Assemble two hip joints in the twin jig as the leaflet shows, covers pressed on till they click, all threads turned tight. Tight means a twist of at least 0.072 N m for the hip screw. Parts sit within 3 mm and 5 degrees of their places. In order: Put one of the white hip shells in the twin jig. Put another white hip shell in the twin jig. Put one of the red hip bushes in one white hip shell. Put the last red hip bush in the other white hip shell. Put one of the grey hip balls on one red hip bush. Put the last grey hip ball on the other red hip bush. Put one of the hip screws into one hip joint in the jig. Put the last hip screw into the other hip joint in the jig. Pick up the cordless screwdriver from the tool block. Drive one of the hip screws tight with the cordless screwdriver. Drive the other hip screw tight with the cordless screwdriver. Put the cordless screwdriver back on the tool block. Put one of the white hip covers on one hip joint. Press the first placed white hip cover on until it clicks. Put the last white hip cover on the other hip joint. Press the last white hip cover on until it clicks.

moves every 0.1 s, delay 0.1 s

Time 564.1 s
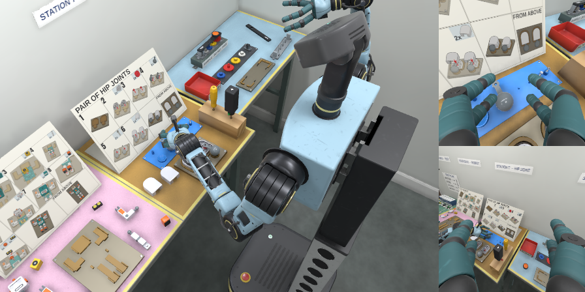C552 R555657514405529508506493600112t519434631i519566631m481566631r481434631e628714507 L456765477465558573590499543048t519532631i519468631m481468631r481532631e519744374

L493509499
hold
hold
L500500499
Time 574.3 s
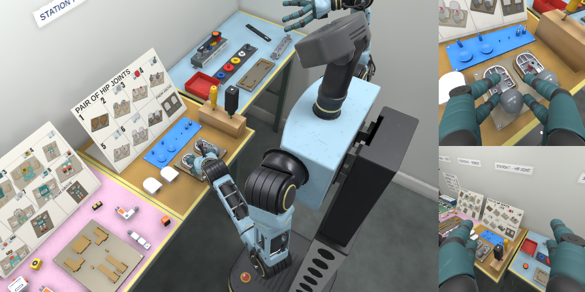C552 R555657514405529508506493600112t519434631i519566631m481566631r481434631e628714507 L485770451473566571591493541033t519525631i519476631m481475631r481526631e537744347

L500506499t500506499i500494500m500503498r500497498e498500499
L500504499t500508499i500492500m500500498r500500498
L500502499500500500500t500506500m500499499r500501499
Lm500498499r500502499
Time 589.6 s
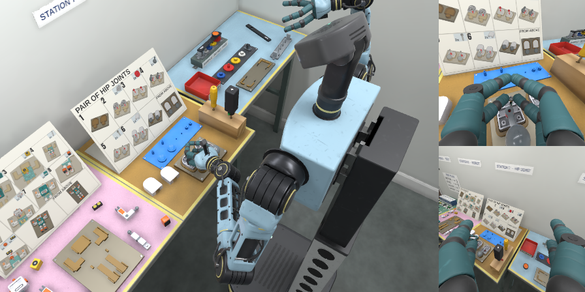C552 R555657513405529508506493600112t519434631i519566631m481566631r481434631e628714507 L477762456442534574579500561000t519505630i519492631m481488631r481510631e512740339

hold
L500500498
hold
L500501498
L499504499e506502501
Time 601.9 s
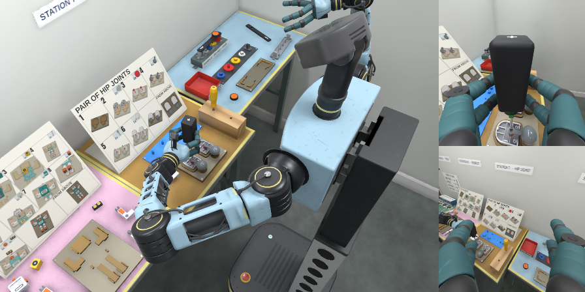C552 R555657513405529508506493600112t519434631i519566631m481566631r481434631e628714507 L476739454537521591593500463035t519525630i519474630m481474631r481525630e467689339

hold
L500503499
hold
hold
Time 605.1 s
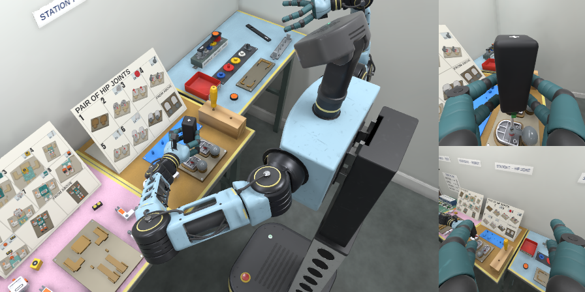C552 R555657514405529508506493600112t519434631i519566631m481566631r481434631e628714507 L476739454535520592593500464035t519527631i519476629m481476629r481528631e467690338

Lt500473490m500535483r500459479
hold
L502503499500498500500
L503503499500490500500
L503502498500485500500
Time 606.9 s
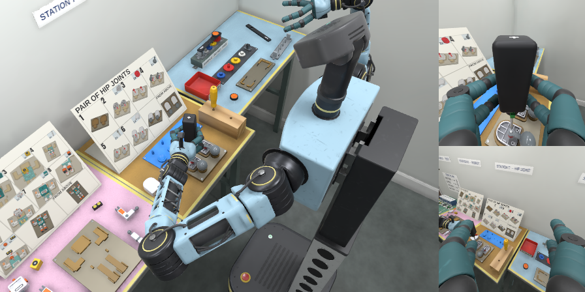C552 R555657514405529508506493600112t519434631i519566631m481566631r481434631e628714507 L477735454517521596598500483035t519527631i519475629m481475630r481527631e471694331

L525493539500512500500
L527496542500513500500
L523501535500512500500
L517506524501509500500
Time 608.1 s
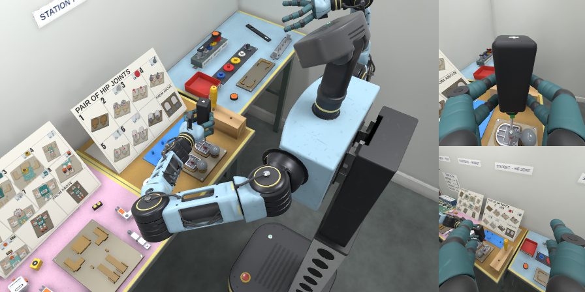C552 R555657514405529508506493600112t519434631i519566631m481566631r481434631e628714507 L488735472536520591593500463035t519527631i519475630m481475630r481527631e464692352

L500507498
hold
L500502498
hold
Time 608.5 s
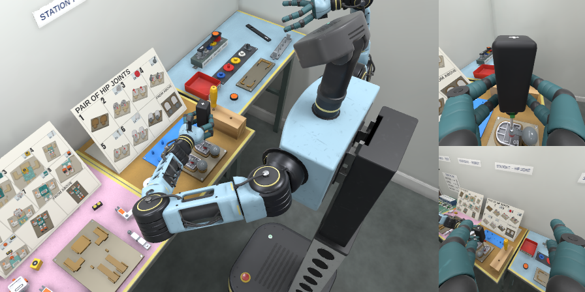C552 R555657514405529508506493600112t519434631i519566631m481566631r481434631e628714507 L487738472536520591593500463035t519527631i519475630m481475630r481527631e465694352

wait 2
L501500499
L501501499
L501503499
L500503499
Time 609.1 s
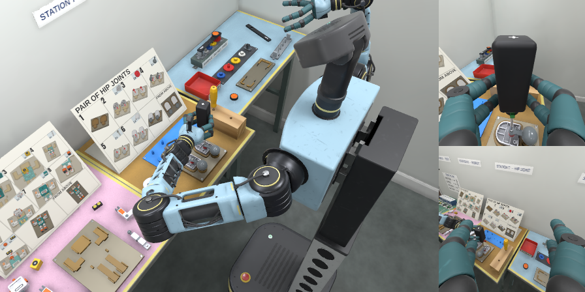C552 R555657514405529508506493600112t519434631i519566631m481566631r481434631e628714507 L487738472536520591593500463035t519526631i519475630m481475630r481527631e465694353

L500504499
hold
L500504499
hold
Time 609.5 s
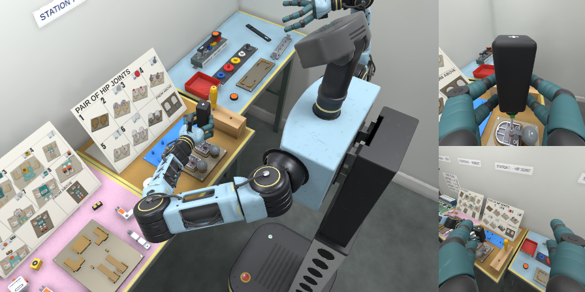C552 R555657513405529508506493600112t519434631i519566631m481566631r481434631e628714507 L487739472537520591593500463035t519526631i519475630m481475630r481527631e465694353

hold
hold
hold
hold
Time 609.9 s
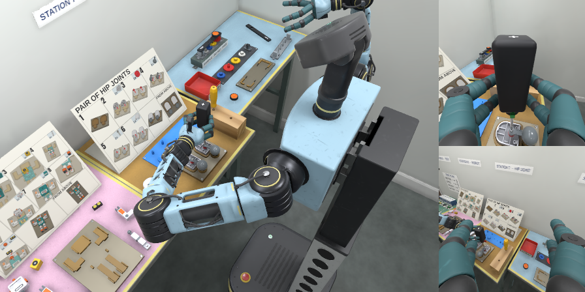C552 R555657513405529508506493600112t519434631i519566631m481566631r481434631e628714507 L487739472537520591593500463035t519526631i519475630m481475630r481527631e465695353

hold
hold
Lt499474490i501536484m501535484r501460479
hold
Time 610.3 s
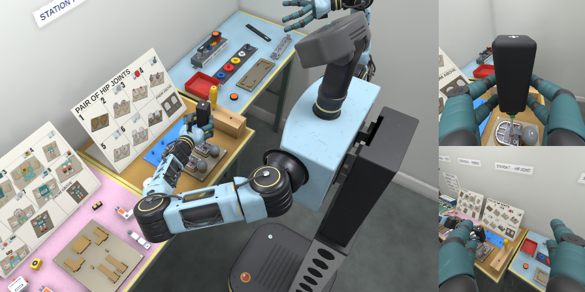C552 R555657514405529508506493600112t519434631i519566631m481566631r481434631e628714507 L487739472537520591593500463035t519526631i519475630m481475630r481527631e465695353

hold
hold
hold
L500504499t500476491i501537483m501536483r501462480
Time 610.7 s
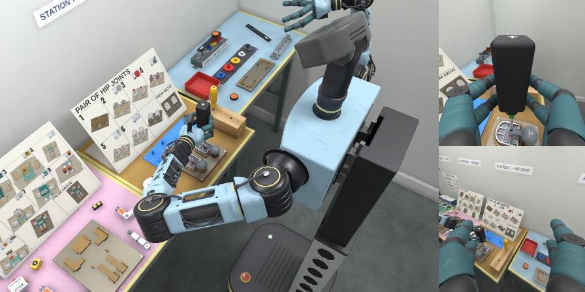C552 R555657514405529508506493600112t519434631i519566631m481566631r481434631e628714507 L487739472537520591593500463035t518526630i519474630m481474630r481526631e465695353

hold
L500503498
L499503498499499501500
hold
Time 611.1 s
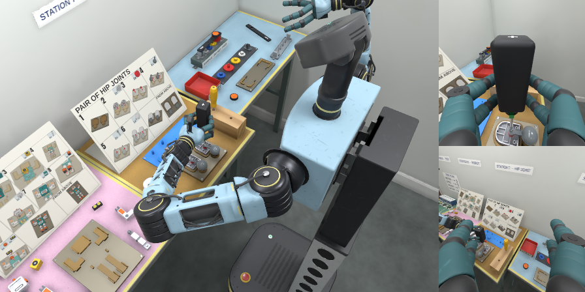C552 R555657513405529508506493600112t519434631i519566631m481566631r481434631e628714507 L488739472537520591593500463035t518526630i519474630m481474630r481526630e465695353

L500504499
hold
L500503499
hold
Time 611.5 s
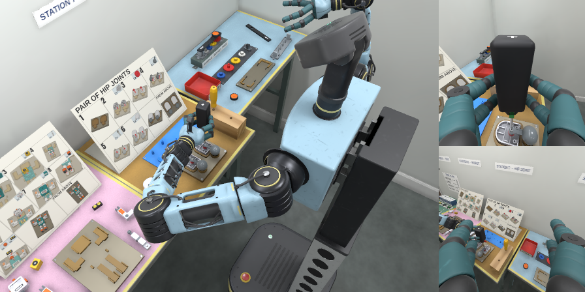C552 R555657514405529508506493600112t519434631i519566631m481566631r481434631e628714507 L487739472536520591593500463035t518526630i519474630m481474630r481526630e465695353

hold
L500504498
hold
hold
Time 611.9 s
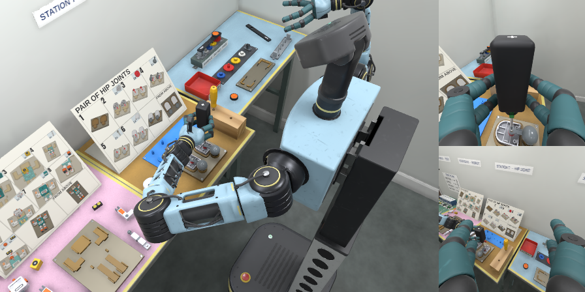C552 R555657514405529508506493600112t519434631i519566631m481566631r481434631e628714507 L487739472536520591593500463035t518526630i519474630m481474630r481526630e465695353

hold
hold
hold
hold
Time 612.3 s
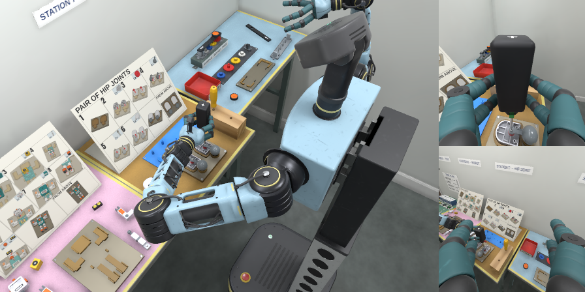C552 R555657514405529508506493600112t519434631i519566631m481566631r481434631e628714507 L487739472536520591593500463035t518526630i519474630m481474630r481526630e465695353

hold
hold
L500504499
hold
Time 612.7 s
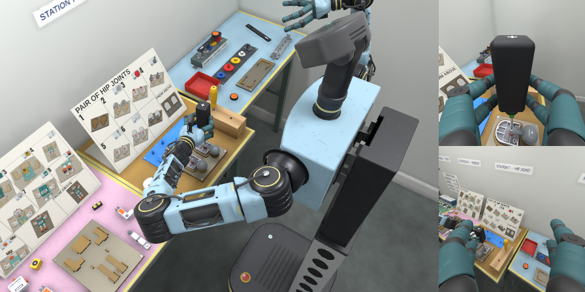C552 R555657514405529508506493600112t519434631i519566631m481566631r481434631e628714507 L487739472536520591593500463035t518526630i519474630m481474630r481526630e465695353

hold
hold
hold
hold
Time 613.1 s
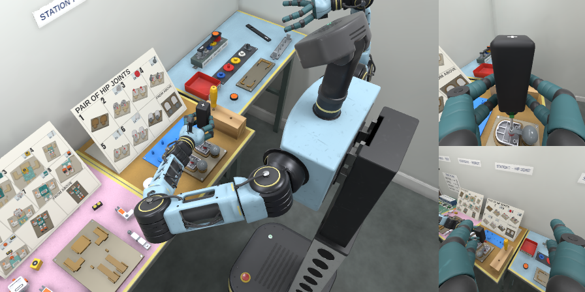C552 R555657513405529508506493600112t519434631i519566631m481566631r481434631e628714507 L488739472536520591593500463035t518526630i519474630m481474630r481526630e465695353

hold
hold
hold
hold
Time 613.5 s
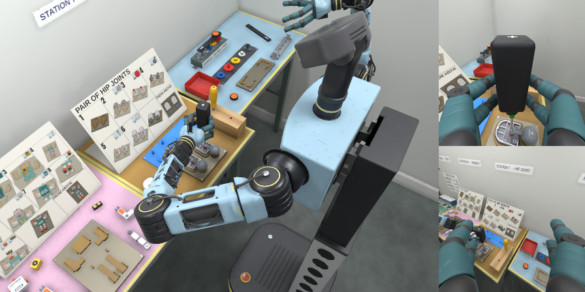C552 R555657514405529508506493600112t519434631i519566631m481566631r481434631e628714507 L487739472535520591593500464035t519526630i519474630m481474630r481526631e465695353

hold
hold
Lt500474490i501536483m501534485r501459478
Li501536483m501535484r501459477
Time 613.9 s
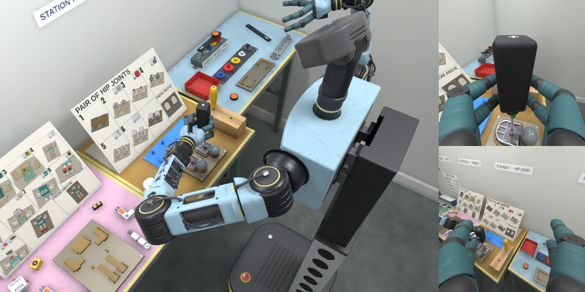C552 R555657514405529508506493600112t519434631i519566631m481566631r481434631e628714507 L487739472534520592594500465035t519526631i519475630m481476630r481527631e465696352

hold
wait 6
L501503499500495500500
L503503498500487500500
L503502498500483501500
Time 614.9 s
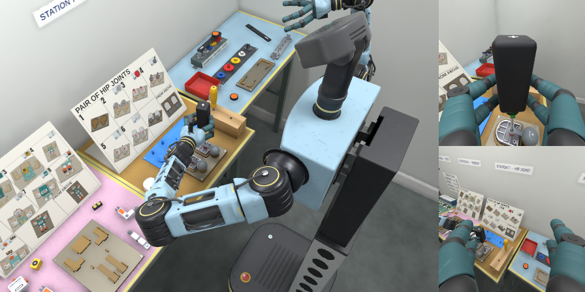C552 R555657514405529508506493600112t519434631i519566631m481566631r481434631e628714507 L487739472531520593595500469035t519526630i519475630m481475630r481527631e466697351

L502500497500484501500
L501495497500489501500i501537482m501537483r501461478
L500491497
L500490498i501538482m501537483r501462479
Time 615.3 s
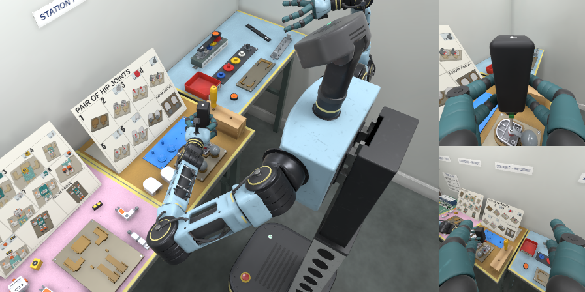C552 R555657514405529508506493600112t519434631i519566631m481566631r481434631e628714507 L488739472516521597599500484035t519525630i519474630m481474631r481525630e472709345

L500493498
hold
hold
hold
hold
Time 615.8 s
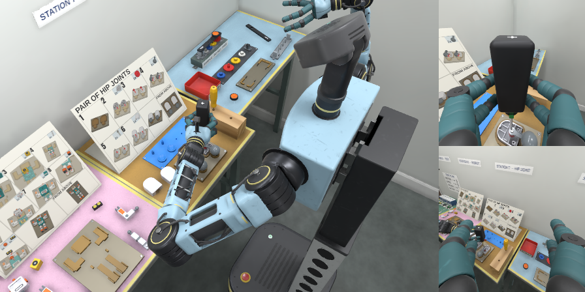C552 R555657514405529508506493600112t519434631i519566631m481566631r481434631e628714507 L488737472514520597599500485035t519525630i519474630m481474631r481525630e473710344

L502491501500502500500
L506484506500504500500
L517481519500509500500
L528483534500515500500
L538485546500519500500
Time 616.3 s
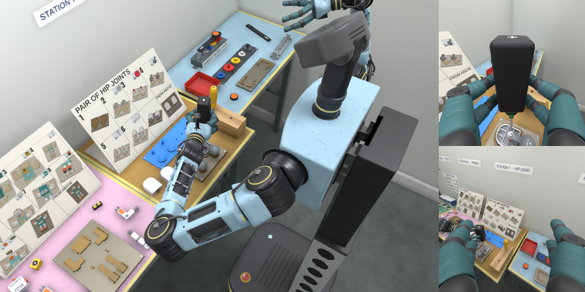C552 R555657513405529508506493600112t519434631i519566631m481566631r481434631e628714507 L489734474518520596598500481035t519525630i519474630m481474631r481525630e470706347

L542486551499521500500
L543487552499521500500
L542488550499520500500
L534494540500517501500
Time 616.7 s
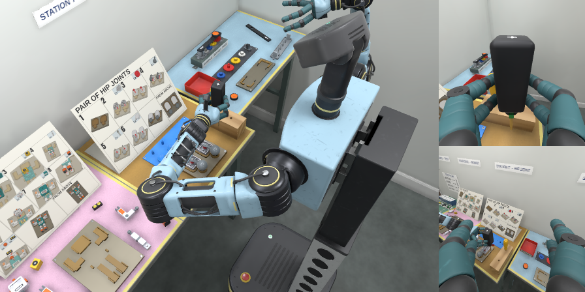C552 R555657514405529508506493600112t519434631i519566631m481566631r481434631e628714507 L502729490539520590592499461035t519525630i519474630m481474631r481525630e465694369

L525499529500513501500t500476491i501538482m501537483r501462480
L514501516500508501500
L507500506
hold
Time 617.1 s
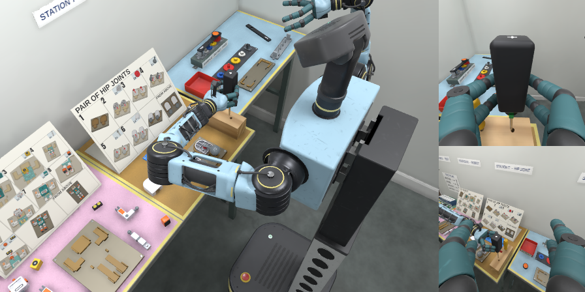C552 R555657514405529508506493600112t519434631i519566631m481566631r481434631e628714507 L512729501553520582584500446035t519525630i519474630m481474631r481525630e468685387

hold
hold
L501499499
L501502499
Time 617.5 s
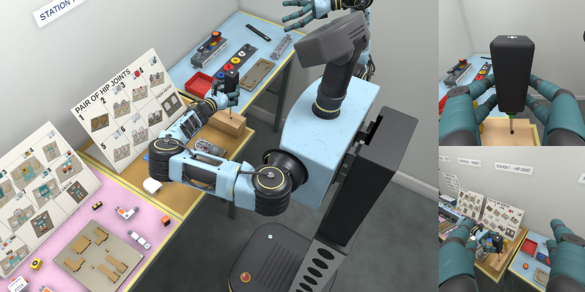C552 R555657514405529508506493600112t519434631i519566631m481566631r481434631e628714507 L513729502554520582584500445035t519525630i519474630m481474631r481525630e468685388

L502507497
L502512497
L502514497
L502519498
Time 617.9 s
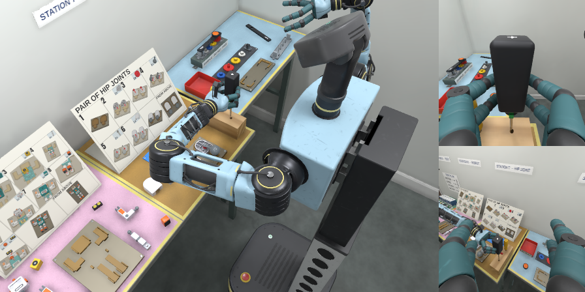C552 R555657514405529508506493600112t519434631i519566631m481566631r481434631e628714507 L513732501554520582584500445035t519525630i519474630m481474631r481525630e469687389

L501526498
L501533498
L500536498i501538482m501537483r501462480
L501532498i501538482m501537483r501462480
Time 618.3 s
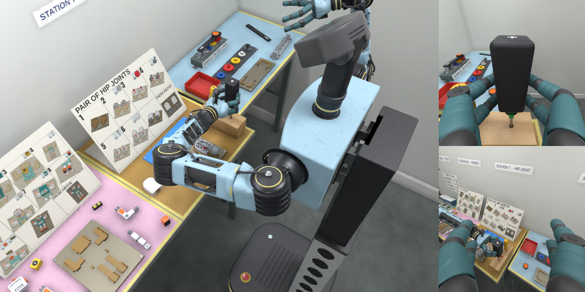C552 R555657514405529508506493600112t519434631i519566631m481566631r481434631e628714507 L513740501554520582583500445035t519525630i519474630m481474631r481525630e470692390

L501525498i501538482m501537483r501462480
L501516498t500488497i501521494m501520494r501479493
L500508498500500500500t500501500i500501500m500501500r500501500
Lt500502500i500498500m500498500r500502500
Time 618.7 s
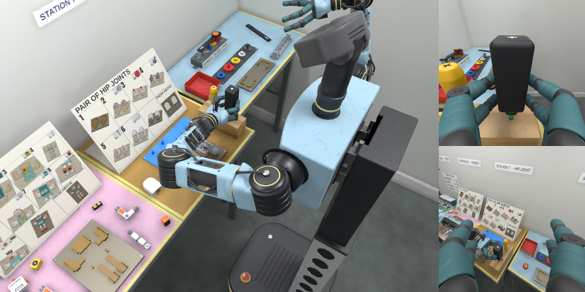C552 R555657514405529508506493600112t519434631i519566631m481566631r481434631e628714507 L513748501554520582583499445036t519526630i519473631m481473631r481525630e473698391

Lt500504500i500496500m500496500r500504500
Lt500509500i500491500m500491500r500509500
Lt500510501i500490500m500490500r500510501
Lt500507501i500494500m500493500r500507501
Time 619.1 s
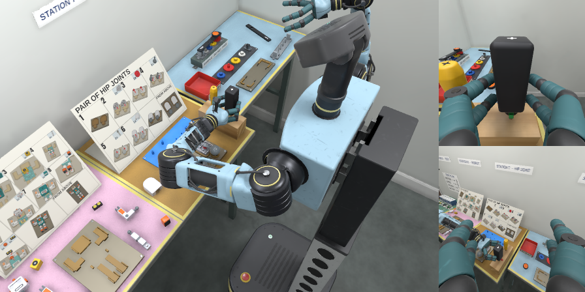C552 R555657514405529508506493600112t519434631i519566631m481566631r481434631e628714507 L513749501554520582583499445049t519533630i519467631m481467631r481532630e473698391

Lm500497500
Lr500501500
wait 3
L495497490
L489495481
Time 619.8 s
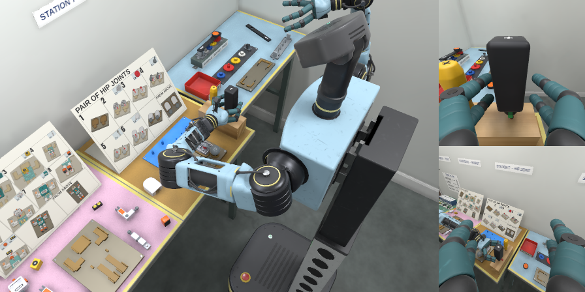C552 R555657514405529508506493600112t519434631i519566631m481566631r481434631e628714507 L513749501554520582583499445058t519538631i519463631m481463631r481537631e473698391

L484489474500498500500
L481486471500496500500t500503500i500496500m500497500r500504500
L476491469498490501500
L471498467496484501500m500497500r500503500
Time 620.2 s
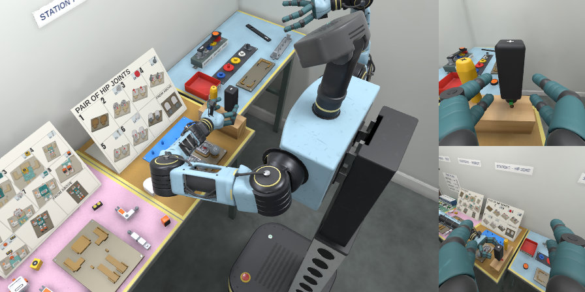C552 R555657514405529508506493600112t519434631i519566631m481566631r481434631e628714507 L508746494551521583585499448061t519539631i519462631m481462631r481538631e469696384

L466506465494479501500
L463510463494477501500
L462513462494476501500
L462515461493476501500
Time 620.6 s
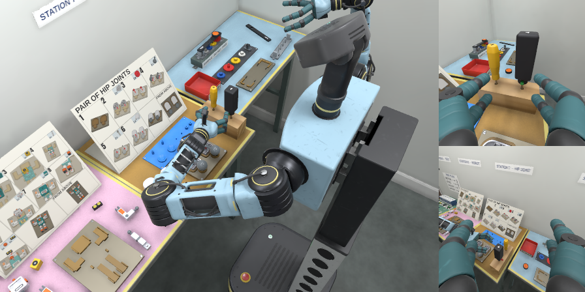C552 R555657514405529508506493600112t519434631i519566631m481566631r481434631e628714507 L497748483531527591595498468065t519540631i519460631m481460631r481540631e467701366

L461515461493476501500
L460515461493476502500e533538449
L459516462493475502500e535533456
L459516462493474501500e535529462
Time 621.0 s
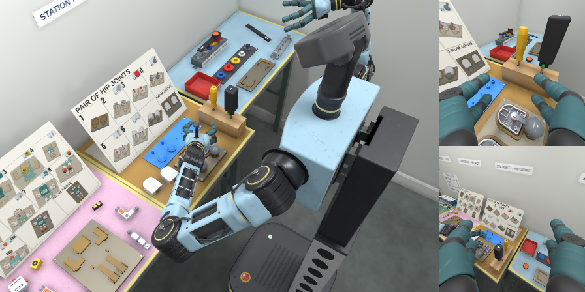C552 R555657514405529508506493600112t519434631i519566631m481566631r481434631e628714507 L484753471507535594600498494065t519540631i519460631m481460631r481540631e474714347

L459516462494474500500e534525468
L459515462494474499500e532521473
L460515463494474499500e529517478
L460515463494474498500
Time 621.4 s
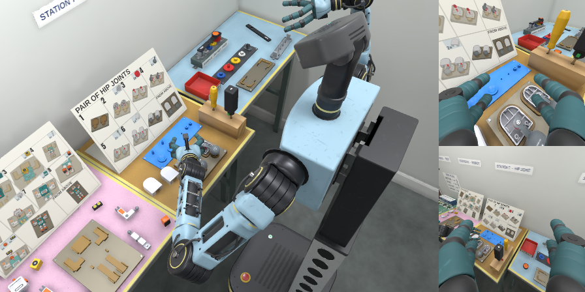C552 R555657514405529508506493600112t519434631i519566631m481566631r481434631e628714507 L470758459482542589598498521065t519540631i519460631m481460631r481540631e484722336

L460515464494474497500
L460515464494474497500
L461515464494474497500
L461515465494474497500e515509497
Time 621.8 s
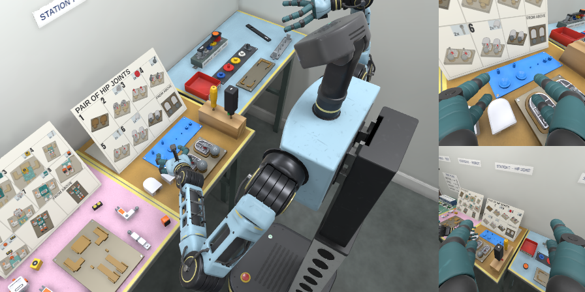C552 R555657514405529508506493600112t519434631i519566631m481566631r481434631e628714507 L457763447460549577588498547065t519540631i519460631m481460631r481540631e491725330

L462514465494474497500e512508500
L463514467495475497500e509508503
L468512472496479497500
L476509479497484498500
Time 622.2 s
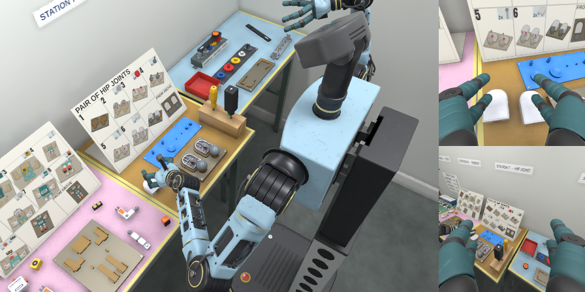C552 R555657514405529508506493600112t519434631i519566631m481566631r481434631e628714507 L444768436443555560572499569065t519540631i519460631m481460631r481540631e496727329

L485505487498490499500
L493502493
hold
hold
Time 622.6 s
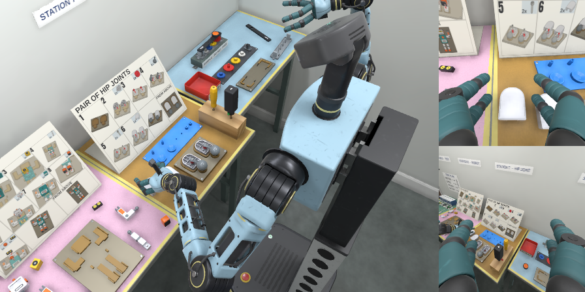C552 R555657514405529508506493600112t519434631i519566631m481566631r481434631e628714507 L439770431437557553564500577065t519540631i519460631m481460631r481540631e497729330

hold
hold
hold
L500500500
hold
hold
L501500500
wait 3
L500508498
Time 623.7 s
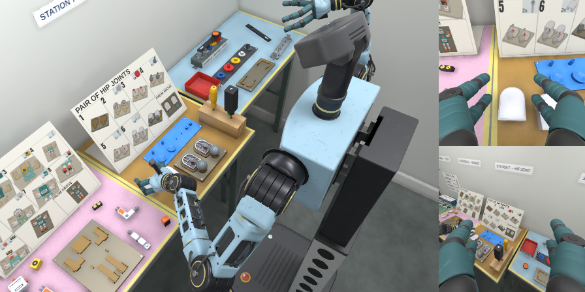C552 R555657514405529508506493600112t519434631i519566631m481566631r481434631e628714507 L439770432437557552564500577065t519540631i519460631m481460631r481540631e497729331

L499517498
L499524498
L500524498t500494500i500506500m500506500r500494500
L501519498t500488500i500512500m500512500r500488500
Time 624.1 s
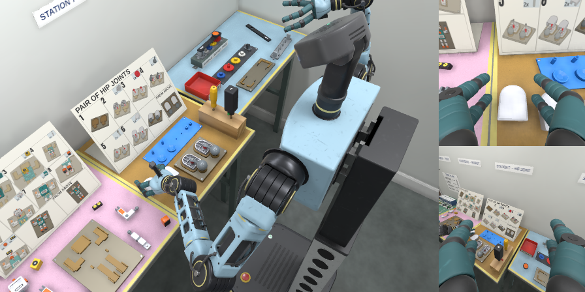C552 R555657514405529508506493600112t519434631i519566631m481566631r481434631e628714507 L438774431437557552564500577065t519540631i519460631m481460631r481540631e498730331

Lt500488500i500512500m500512500r500488500
L501505499t500488500i500512500m500512500r500488500
Li500508500m500501500r500499500
Lt500498499i500504499m500507499r500493499
